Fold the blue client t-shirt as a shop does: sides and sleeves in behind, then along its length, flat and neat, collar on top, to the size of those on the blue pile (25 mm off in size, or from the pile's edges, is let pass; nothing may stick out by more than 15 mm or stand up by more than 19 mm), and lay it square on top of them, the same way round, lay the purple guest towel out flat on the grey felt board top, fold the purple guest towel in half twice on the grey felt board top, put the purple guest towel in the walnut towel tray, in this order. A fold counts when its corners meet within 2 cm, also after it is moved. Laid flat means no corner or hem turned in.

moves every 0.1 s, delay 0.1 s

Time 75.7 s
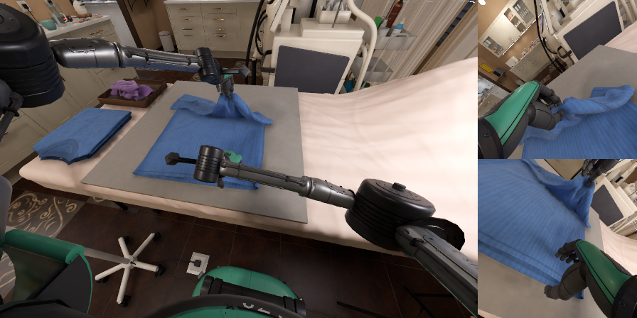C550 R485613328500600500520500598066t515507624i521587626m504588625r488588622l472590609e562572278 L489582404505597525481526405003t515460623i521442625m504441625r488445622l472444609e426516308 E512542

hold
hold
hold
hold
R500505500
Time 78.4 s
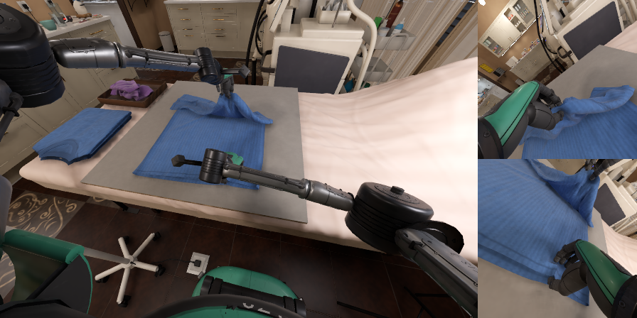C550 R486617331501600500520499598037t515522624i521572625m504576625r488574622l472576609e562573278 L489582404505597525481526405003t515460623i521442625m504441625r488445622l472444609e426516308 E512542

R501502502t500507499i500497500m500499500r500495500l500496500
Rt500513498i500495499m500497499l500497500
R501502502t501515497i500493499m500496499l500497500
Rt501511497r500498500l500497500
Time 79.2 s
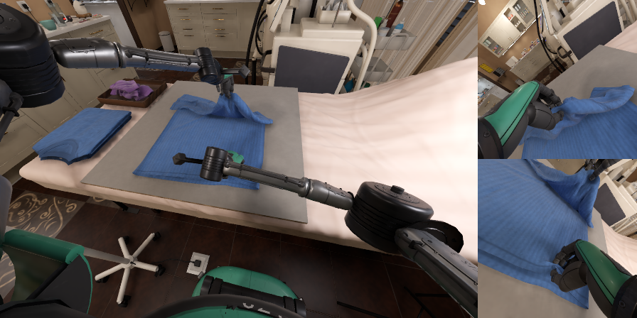C550 R487617333501600500520500598013t517539621i521565624m504570624r488566622l472568609e562573278 L489582404505597525481526405003t515460623i521442625m504441625r488445622l472444609e426516308 E512542

R500501501t500502500i500496499r500498500l500498500
Rt500502500m500497500r500498500l500498500
Rr500498500l501498500
Rt499499501i500499500r500498500l501498500
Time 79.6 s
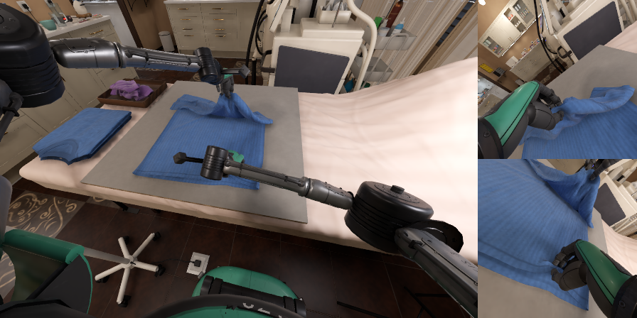C550 R487617333501600500520500598008t516541621i521561624m504567624r488564622l472566609e562573278 L489582404505597525481526405003t515460623i521442625m504441625r488445622l472444609e426516308 E512542

Rt499497501r500498500
Rt499495502i500501501m500500501l500498500
Rt500495502
Rt500496502i500502501r500499500
Ri500501501l500499500
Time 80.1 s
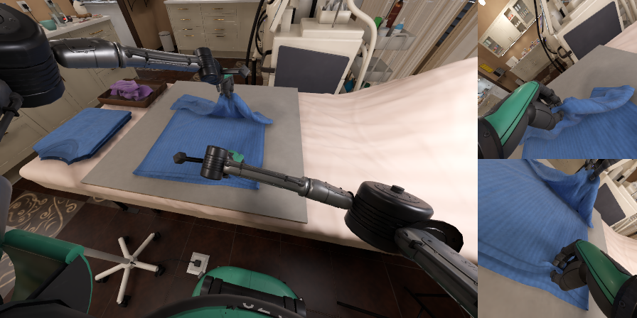C550 R487617333501600500520500598013t516536624i521561625m504567625r488561622l473563609e562573278 L489582404505597525481526405003t515460623i521442625m504441625r488445622l472444609e426516308 E512542

Rt500498500r500499500
R500501499m500499500
R500498497501500500500t500497500i500503500m499500500r500502500l500502500
R499496496502500500500t500495500i500504500r500505500l500505500e502497502
R499495496502500500500t500489501i500509500m500505500r500510500l500510500
R499495496502500500500t500494500i500504500m501501500r500506500l500506500
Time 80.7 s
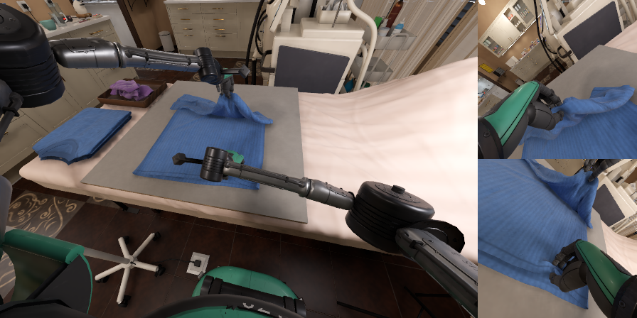C550 R487616332501600502520498598018t515532624i521564625m503567625r488562622l472564609e563573278 L489582404505597525481526405003t515460623i521442625m504441625r488445622l472444609e426516308 E512542

R499497495503500499500t500492500i500507500m501506500r500508500l500508500
R499499495503500499500t500497500i500502500m500502500r500503500l500503500
R499500494503500499500t500492500i500507500m500507500r500507500l500508500
R499500495503500500500i500506500m500506500r500506500
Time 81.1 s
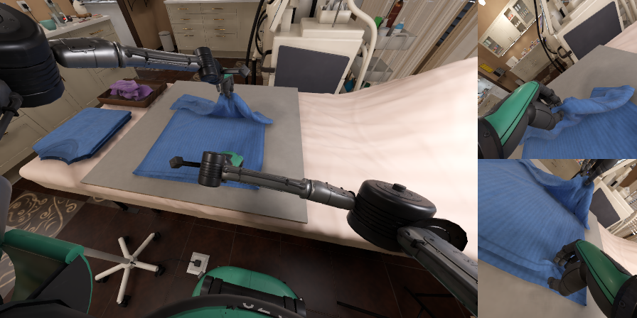C550 R486615331501600505520494598034t515523624i521571625m504572625r488572622l472574609e563572278 L489582404505597525481526405003t515460623i521442625m504441625r488445622l472444609e426516308 E512542

R499500497502500500500l500505500
hold
R500500499
hold
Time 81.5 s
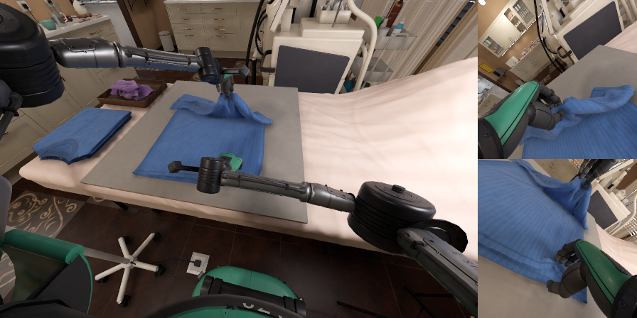C550 R486615329502600508520491598046t515517624i521577625m504578625r488578622l472580609e563573278 L489582404505597525481526405003t515460623i521442625m504441625r488445622l472444609e426516308 E512542

R500501500
R500505500
R500509499
hold
hold
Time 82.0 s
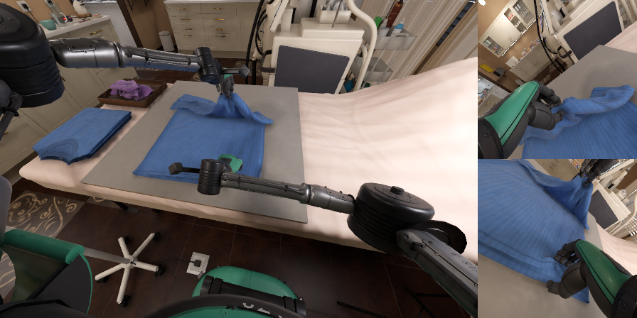C550 R486617330502600509520491598045t515517624i521577625m504578625r488578622l472580609e563573277 L489582404505597525481526405003t515460623i521442625m504441625r488445622l472444609e426516308 E512542

Rt500498501
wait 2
R501505501501500499500t500499500r500498500l500498500
Rt501504500i500498500m500499500r500495500l500495500
R501505502502500499500t501509499i500496500m500498500l500495500
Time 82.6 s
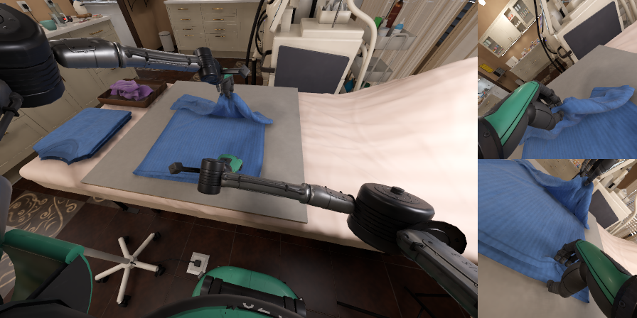C550 R486617330501600508520492598045t515517624i521577625m504578625r488577622l472579609e563573277 L489582404505597525481526405003t515460623i521442625m504441625r488445622l472444609e426516308 E512542

Rt501510499i500496500
R502505503t501514498i500494499m500497499r500498500l500498500
R502505503502500499500t501514498i500494499m500496499r500497500l500498500
R502504503i500495499m500496499l500497500
